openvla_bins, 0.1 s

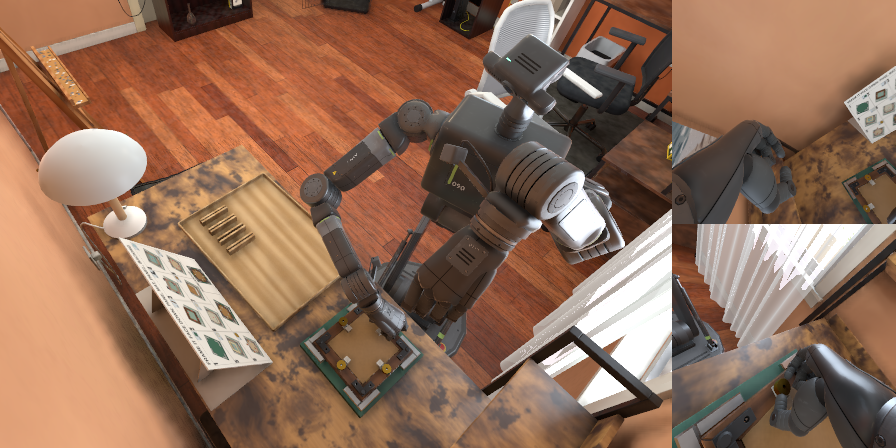R 141 292 1156, -9 59 80, 93 34 -14, 14, tips 17 26 106, 17 66 108, 6 44 74, -10 40 66, -21 39 59. L 129 107 586, -8 59 80, 75 -50 44, 6, tips 17 -32 106, 18 -62 108, 6 -43 74, -10 -41 66, -22 -39 59. Base. Camera 1145, 8 -59 -81

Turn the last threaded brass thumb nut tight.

128 128 129 130 120 116 22 128 128 128 128 126 128 128 128 128 128 128 128 128 128 128 128 128 128 128 128 128 15 128 128 128 128 128 128 128 128 128 128 128 128 128 128 128 128 128 128
